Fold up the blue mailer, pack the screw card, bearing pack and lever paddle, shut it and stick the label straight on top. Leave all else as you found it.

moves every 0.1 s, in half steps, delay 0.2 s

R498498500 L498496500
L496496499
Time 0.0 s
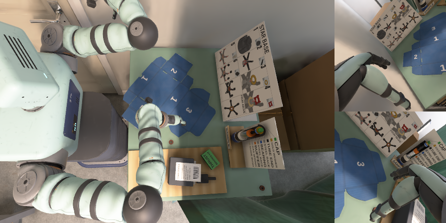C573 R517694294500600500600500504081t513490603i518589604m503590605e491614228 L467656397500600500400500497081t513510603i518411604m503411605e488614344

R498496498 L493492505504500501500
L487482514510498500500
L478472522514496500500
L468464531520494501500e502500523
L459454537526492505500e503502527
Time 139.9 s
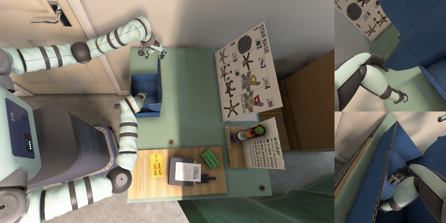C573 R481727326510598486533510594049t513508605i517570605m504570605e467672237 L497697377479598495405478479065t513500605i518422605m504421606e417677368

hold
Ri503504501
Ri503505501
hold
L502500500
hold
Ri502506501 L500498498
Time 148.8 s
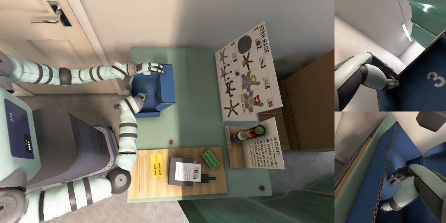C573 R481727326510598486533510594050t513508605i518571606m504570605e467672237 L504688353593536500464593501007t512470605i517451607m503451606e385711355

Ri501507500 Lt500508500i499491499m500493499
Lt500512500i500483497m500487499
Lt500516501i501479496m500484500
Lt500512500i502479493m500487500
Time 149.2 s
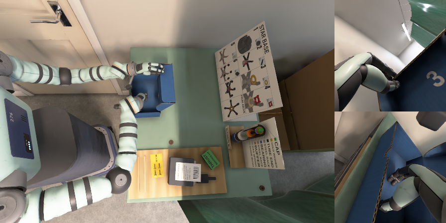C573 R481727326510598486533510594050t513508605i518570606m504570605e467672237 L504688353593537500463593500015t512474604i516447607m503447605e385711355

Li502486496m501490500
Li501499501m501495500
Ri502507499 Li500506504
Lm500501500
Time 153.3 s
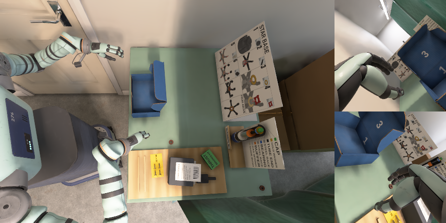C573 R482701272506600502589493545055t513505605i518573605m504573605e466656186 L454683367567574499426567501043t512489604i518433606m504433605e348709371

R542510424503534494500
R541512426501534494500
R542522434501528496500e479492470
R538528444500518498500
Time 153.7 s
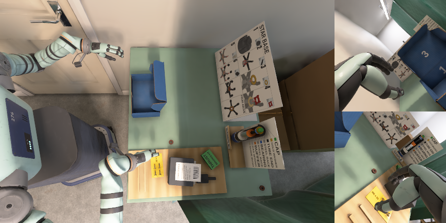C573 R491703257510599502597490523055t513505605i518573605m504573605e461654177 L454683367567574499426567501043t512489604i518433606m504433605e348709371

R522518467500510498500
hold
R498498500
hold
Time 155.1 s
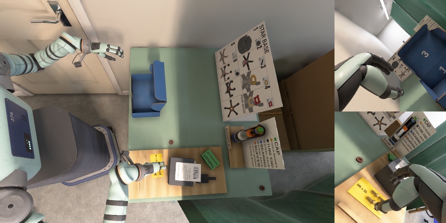C573 R500712248512599502599488511055t513505605i518573605m504573605e457655172 L454683367567574499426567501043t512489604i518433606m504433605e348708371

R502530500t500498500i500501500m500499500
R498526500 L496496499
R496526499i500501500
R498524500
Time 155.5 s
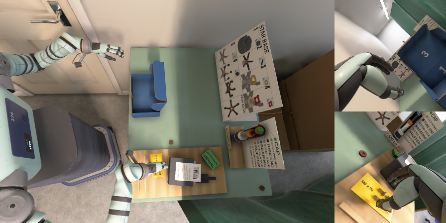C573 R502721249512599501599488510047t513510605i517570605m504571605e457661174 L454683367567574499426567501043t512489604i518433606m504433605e348708371

R498514500
hold
hold
hold
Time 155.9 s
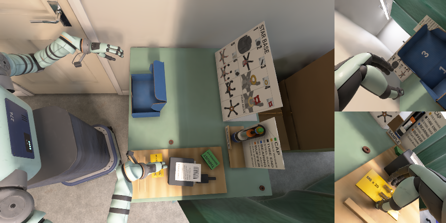C573 R501725249512599502599488510050t512508605i518571605m504571605e456664175 L454683367567574499426567501043t512489604i518433606m504433605e348708371

Rt500504500i500495500m500495500
hold
Ri500495500m500495500
Ri500501500m500501500
Ri500501500
R498500498t501500500
Rt501504500i500496500m500497500
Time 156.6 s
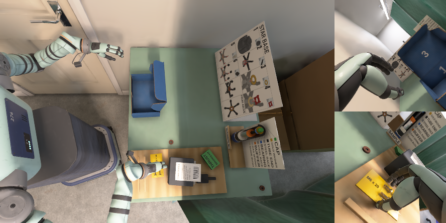C573 R501725249512599502599488510047t512509605i518569606m504569606e456664175 L454683367567574499426567501043t512489604i518433606m504433605e348708371

Rt501509499i500493499m500495499
Rt501513499i500491499m500494499
hold
R498494498t501513499i500491499m500494499
R498484498e506488501
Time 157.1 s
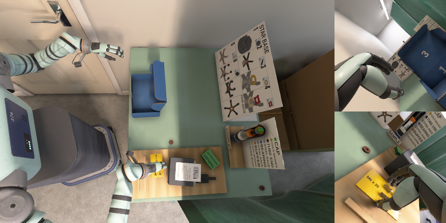C573 R501725249512599502599488510044t513510604i518567605m504568605e456664175 L454683367567574499426567501043t512489604i518433606m504433605e348708371

R498468500
R494452501
R492456499
R494476499
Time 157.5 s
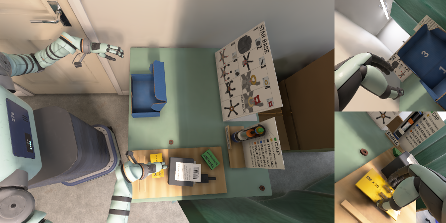C573 R501721249512599502599488510043t513511605i518566605m504567605e457662174 L454683367567574499426567501043t512489604i518433606m504433605e348709371

hold
R500496500
hold
R490480508
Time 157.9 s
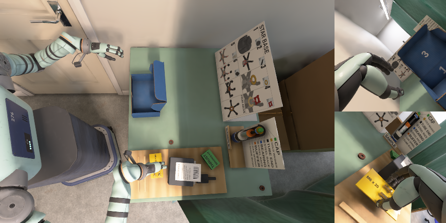C573 R501717249512599502599488510043t513511605i518566605m504567605e457659173 L454683367567574499426567501043t512489604i518433606m504433605e348709371

R475448524500502500500
R465442547500502502500
R461464572499502504500e540510564
R460484588499502506500e544520585
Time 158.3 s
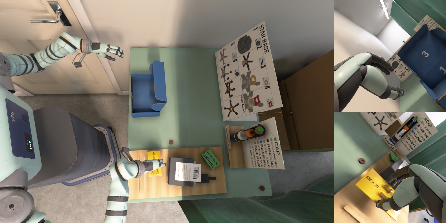C573 R497710252512599502599488509043t513511605i518566605m504567605e459658175 L454683367567574499426567501043t512489604i518433606m504433605e348709371

R461492593499502506500
R462492591499502506500
R460492590499502506500
R458490590501502506500
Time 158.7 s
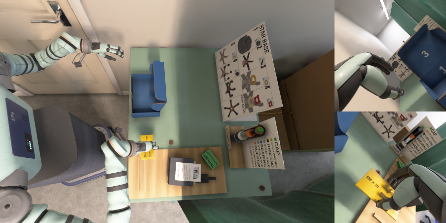C573 R489707272508600501599492508043t513511605i518566605m504567605e467661192 L454683367567574499426567501043t512489604i518433606m504433605e348709371

R458490590501500506500
R462492589501500506500
R464492589501502504500
R474494589500502500500
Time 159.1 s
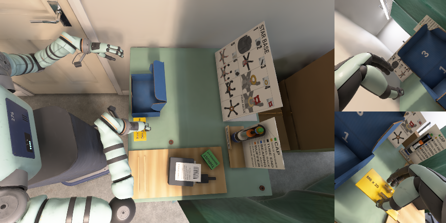C573 R480705292503600500600497507043t513511605i518566605m504567605e472664215 L454683367567574499426567501043t512489604i518433606m504433605e348709371

R493500588501500494500
R509504587502500490500
R520506585502500486500
R525516567504500487500
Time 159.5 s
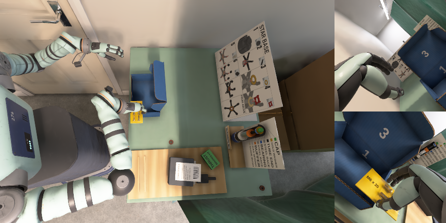C573 R477706313504600499600496505043t513511605i518566605m504567605e470663236 L454683368567574499426567501043t512489604i518433606m504433605e348709371

R525534541504500490500
R525548519
R524554504
R521550498502498498500
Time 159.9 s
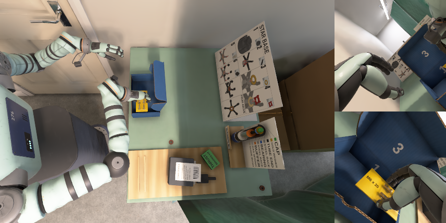C573 R482712326511599500599489505043t513511605i518566605m504567605e465665250 L454683368567574499426567501043t512489604i518433606m504433605e348709371

R513544494
R507538495
R503534496
R500522498
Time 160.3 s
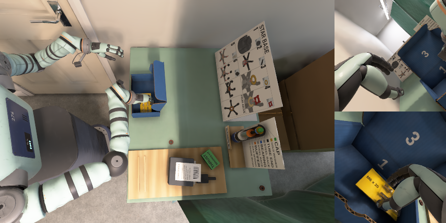C573 R486723327512599501599488506043t513511605i518566605m504567605e463670251 L454683367567574499426567501043t512489604i518433606m504433605e348709371

hold
R499500496
hold
hold
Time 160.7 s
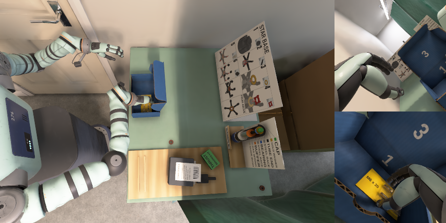C573 R486727327512599501599488506043t513511605i518566605m504567605e461672251 L454683367567574499426567501043t512489604i518433606m504433605e348709371

Rt500506500i500496500m500498500
Rt499500500i500499500m500499500
Rt500499500i500501500m500501500
Rt500498500i500502500m500502500
Rt500497500i500502500m500503500
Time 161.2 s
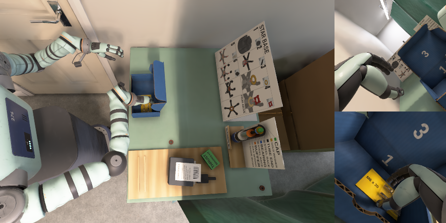C573 R486727327512599501599488506045t513510605i518567605m504567606e461672251 L454683367567574499426567501043t512489604i518433606m504433605e348709371

Rt500496500i500503500m500503500
Rt500490500i500508500m500508500
R498500498t500483499i500513500m500513500
R498500498t500482498e499494504
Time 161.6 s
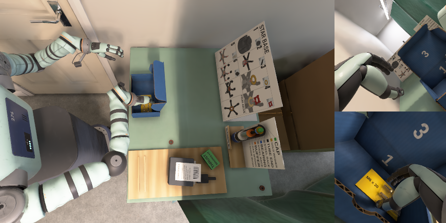C573 R486727327512599501599488506049t513509605i518570605m503570606e461672251 L454683367567574499426567501043t512489604i518433606m504433605e348709371

Rt500484498e499494504
Rt500489498
hold
hold
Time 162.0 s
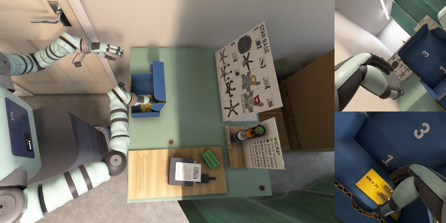C573 R486728327512599501599488506078t513491603i518582605m503582606e461672251 L454683367567574499426567501043t512489604i518433606m504433605e348708371

R498494498t500501500
R496476497t500502501
R496446497t500504501
R487424494t500506502
R470416487t500506501e517472493
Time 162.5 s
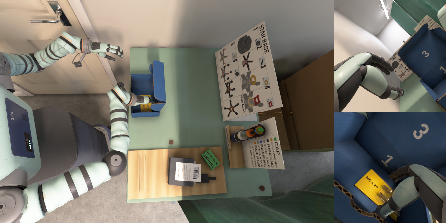C573 R486726327512599501599488506081t513489603i518582605m503583606e462671251 L454683368567574499426567501043t512489604i518433606m504433605e348708371

R461426467499500504500e522474478
R460444440498496510500
R468462417498494512500
R479478401497492516500
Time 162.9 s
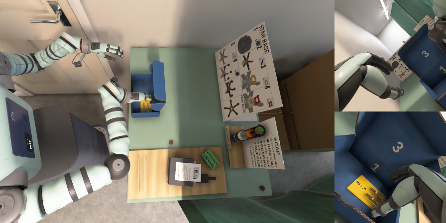C573 R480710323511599501599489506074t513496605i518582605m503583606e466666247 L454684368567574499426567501043t512489604i518433606m504433605e348709371

R494482395498490514500
R510480398499488508500
R529478404497488504500
R548480411498488502500
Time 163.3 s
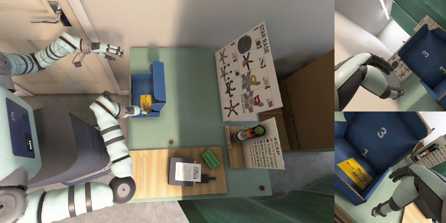C573 R476703303502600501599498513074t513496604i518582605m503583606e472664227 L454683367567574499426567501043t512489604i518433606m504433605e348709371

R566484424498488502500
R581488441498486502500
R589494455500486500500
R594496462500488498500
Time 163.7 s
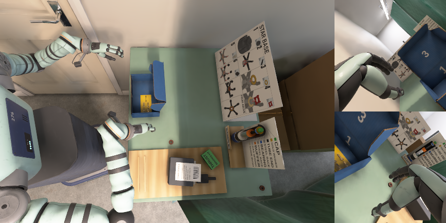C573 R486699284500600500597500522074t513496604i518582605m503583606e471661204 L454683367567574499426567501043t512489604i518433606m504433605e348709371

R597496466500488498500
R597496466500488500500
R597496466500488500500
R597496466500488498500
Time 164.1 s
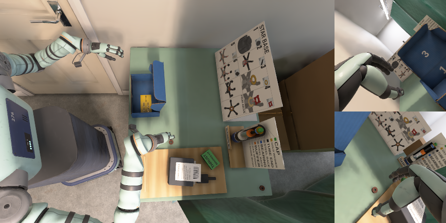C573 R508699276500600500595500532074t513496604i518582605m503583606e469661195 L454683367567574499426567501043t512489604i518433606m504433605e348709371

R574496474500490498500
R532496489
R504496499
hold
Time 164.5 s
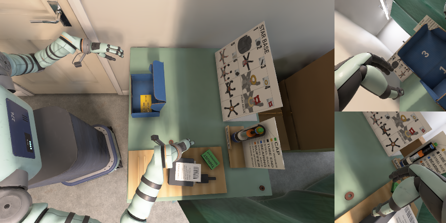C573 R528699269499600500591501540074t513496604i518582605m503583606e469660195 L454683367567574499426567501043t512489604i518433606m504433605e348709371

R496498499
hold
hold
R498498500
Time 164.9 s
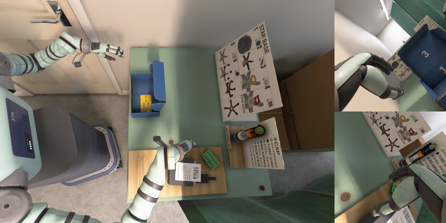C573 R528698269500600500591500541074t513496604i518582605m503583606e469660195 L454683367567574499426567501043t512489604i518433606m504433605e348709371

R498498500e497500506 L498498500e499494496
R498498500e495496505 Le495490491
Re495492507 Le494488489
R496500499e493492507 L498500498e494486489
R498500500e492490509 L498500498e492480486
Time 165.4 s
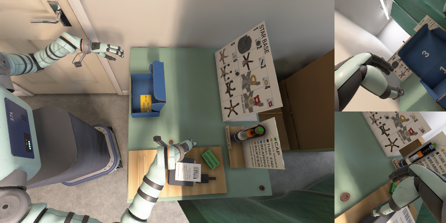C573 R529698269500600500591500541074t513496604i518582605m503583606e468659195 L454683367567574499426567501043t512489604i518433606m504433605e347708370

Re490486508 Le489478484
Re490484510 Le489474484
Re488482510 Le488470486
Re488480512 Le488466486
